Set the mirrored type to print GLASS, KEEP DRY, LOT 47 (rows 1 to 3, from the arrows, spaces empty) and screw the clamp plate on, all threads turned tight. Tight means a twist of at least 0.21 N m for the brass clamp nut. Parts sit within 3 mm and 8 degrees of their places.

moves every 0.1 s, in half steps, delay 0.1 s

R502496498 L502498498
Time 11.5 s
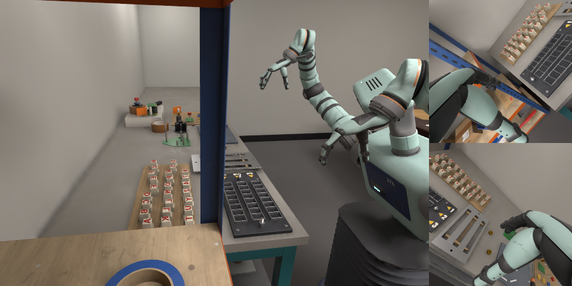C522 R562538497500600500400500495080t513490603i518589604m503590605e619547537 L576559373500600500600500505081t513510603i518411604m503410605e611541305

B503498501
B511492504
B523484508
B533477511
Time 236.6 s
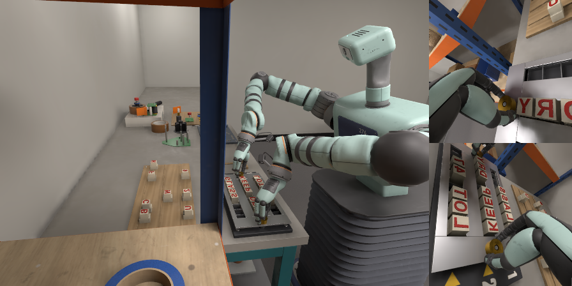C522 R527610447500600500443501418014t513521605i513558606m506536562e554537533 L537610385500600500560500580014t513479605i513442606m506464562e582541341

R502498500500584500500t502523492i504476491 L504498499502584500500t503474489i505528488m500500497
R502498498500602502500t503520493i503477492m500500497 L504498499500600500500i505528488
R502498498500606502500t503519494i500479492m500500497 L504498499500606500500t501475490i505529488m500500497
R502498498500608500500t506518494i498481492e481468397 L504498501502608500500m500500497
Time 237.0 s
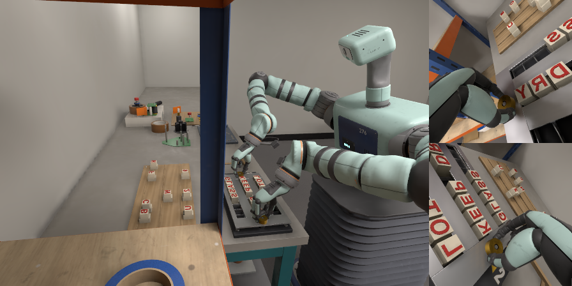C522 R527610447501600500406500466009t510524604i517555605m506536559e552537527 L537610385501600500595499532010t515475603i512443605m506464559e591548329

R502498500502608500500t506517495i500482494m500500497 L504498501502608500500t500477491i505527489
R503498503502606500500t504513496i502486496 L504498501502606500500t500480493i503524491m500500497
R503496503502596500500t503509498i501490498m500500497 L504498501502598500500t501484495i503521493
R503496503502560500500t502507498i501492498 L502498500502560500500t500486495i503519494m500500498
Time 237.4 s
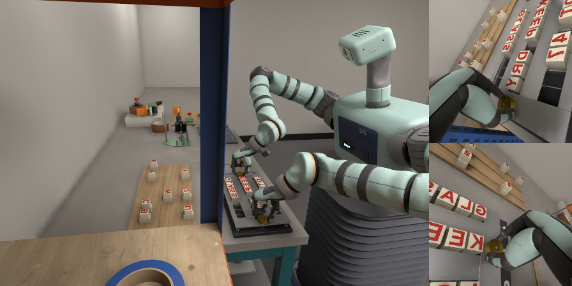C522 R527610447501600499409501542011t513523604i512556605m506536556e550529505 L537610385501600499589499455010t514476604i512443605m506463556e604550320

R503496503502522502500t501506498i501493498 L502498502502522500500t500488496i503517495m500499498
Rt501504499i501494499m500501499 L502498502500504500500t499489497i502515496
Rm500501500 Lt499489497
R502496500500502500500t500505499 Lt500492498i502511497
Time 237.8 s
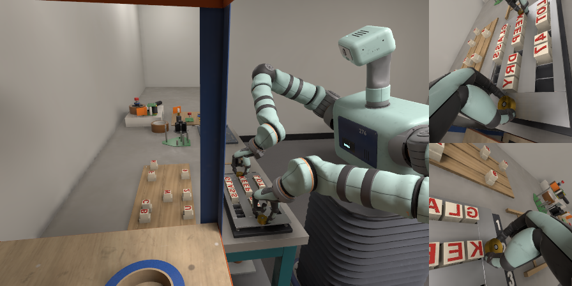C522 R527610447500600500418500558012t514522604i513556605m506537554e551526497 L537610385500600500580500439011t513477604i512444605m506463553e606550319

R502498500500508500500t500502500i500498500m500500501 L504496501500506500500t500497499i501503499
R504498501500504500500t500499500i500501500m500499500e504492491 Lt500500499i500499500
R504498501500468500500e497504524 L504498501498470500500t500501500i500499500
R503498503500426498500t501498500i500502500 L502498500498428500500t500502500i500499500
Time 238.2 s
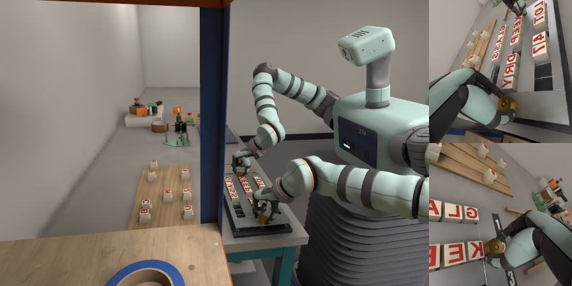C522 R527610447500600501418499557013t514521604i512558606m506537555e552525495 L537610385500600500580500440013t514478604i513442605m506463553e606550319

R501498504498406498500t500497500i500502500 L499498504498408500500t500503500i500499500
R502498502498404500500t500497500i500502499 L499498504500410500500t500503500i500498500
R500498500498404500500e505538602 L500498500500442502500
R502498498498402500500
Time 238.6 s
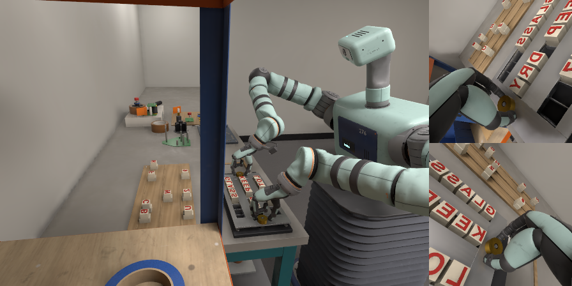C522 R527610447501600500400501492017t514519604i512561605m506536554e550531513 L537610385501600500600499497017t513480604i513440605m506463553e601550322

R502498500498402502500 Lt500501500
R502498502498408502500m500500503
R500496502498444502500m500500504e512504529 Li499499499
R500496500498480500500t499499500
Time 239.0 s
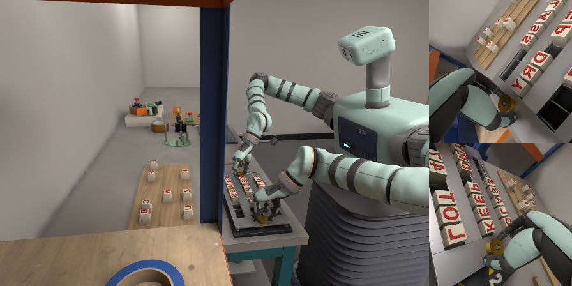C522 R527610447500600500427500431018t514518604i512561605m506536555e553538531 L537610385500600500600500501018t513481604i513439605m506463553e600550323

Rm500500503 Lt500501500m500501501
Rm500500503 Lt500501501i500501501m500501504
R502498500500500500500t499502500i500498500m499500504 L502496502500498500500t500499501i501501501m499501509
R502498500500494500500t499505500i500496500 L502496502500492500500t500497501i501503501
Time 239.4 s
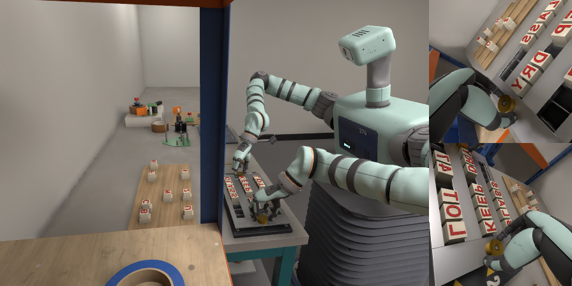C522 R527610447500600500430500429019t513517604i512561605m506536560e554537532 L537610385500600500600500501018t513482604i512438605m506464556e599550323

R502498500500488500500 L502498500500488500500t500496500i501505500
R502496502500484500500t500504500i500496500 L502498500500486500500t499496500i500505500
R502498502500492500500t501506499i501495499 Lt500496499i501505499
R502498500500534500500t502520494i503480494m500501498 L502498502500534500500t501484495i502517495m500500498
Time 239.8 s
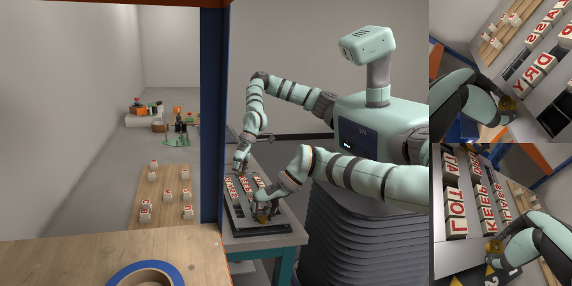C522 R527610447500600500437500423013t513521604i512558605m505536562e554537533 L537610385500600500600500510013t513478604i513441606m505464562e598550324

R504498501500578500500t504532485i506469485m501500497 L504498501500578500500t503472489i504528488m500500497
R502498498500596500500t504532485i505468485 L504498499500598500500t504468486i506532485
R502496498500598500500t504530487i505470486m500500497 L504498499502596500500m500500497e521494490
R502496500500598500500t504529488i505471488e484468400 L502498502502562500500
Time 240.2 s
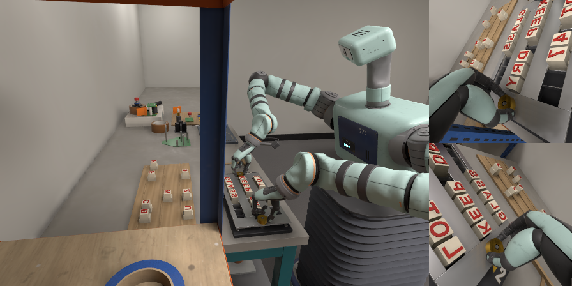C522 R527610447501600500405501468009t512524604i513556605m506536559e552536526 L537610385501600499589499455009t513475604i514443605m505464559e604550320

R502496500502600500500t504526489i504473489m500500497 Lt504473488i505529487m500500497
R502496502502602500500t504523491i503477491 L502496500500504500500t502476491i504524491
R502498502502598500500t504519493i502481493m500500497 Lt501483494i503518494m500500497
R503496503502564500500t504514496i501486496 Lt500491497i502511497
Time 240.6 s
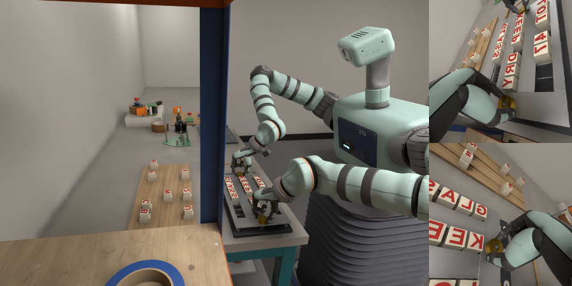C522 R527610447501600499409501541010t511524604i516556605m506536556e550528505 L537610385500600500580500440010t514476604i512443605m505464556e606549319

R502496500502524500500i498487496m500500498 Lt499497499i501505499m500500498
Rt505513496i500487496m500501498 Lt499495499i501507499m500500498
Rt504512497i501489497 Lt500491498i502511498m500499499
Rt503509498i500491498 L502498502500502500500t500489497i502512497
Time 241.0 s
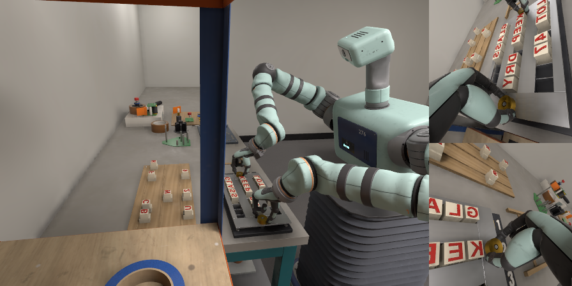C522 R527610447500600500419500558011t513523604i514556605m505537553e551526496 L537610385500600500580500440011t513477604i512442605m505464554e606549319

R502496502500506500500t500504499i500496499m500500501 L502498502500506500500t500496499i501504499
Rt499500500i501500500m500499501 L502498500500508500500t500501500i500499500m500501501
R502498500500468500500t500499500i501501500 L504498501500476500500t500502500i500498500
R504498501500418500500t500498500i500502500 L503498503498436500500t500502500i500498500
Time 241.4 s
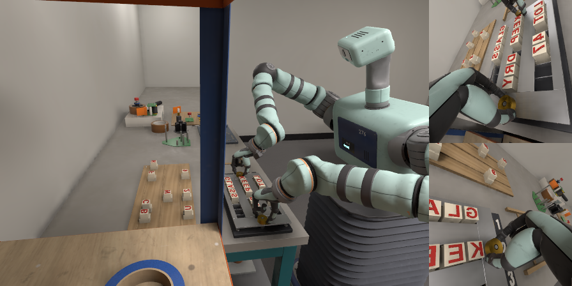C522 R527610447500600500418500557013t512522604i514558605m505537554e551525495 L537610385501600500579500439013t514478604i513441605m505463554e606549319

R503498503498394500500t500498500i500502500e491538609 L501498504498416500500t500503500i500498500
R501498504498388500500t500496500i500503500 L499498504500410500500t500504500i500497500
R502498500498386500500 L500498502500408502500
R502498500498392500500e517536594 L500498500498410502500
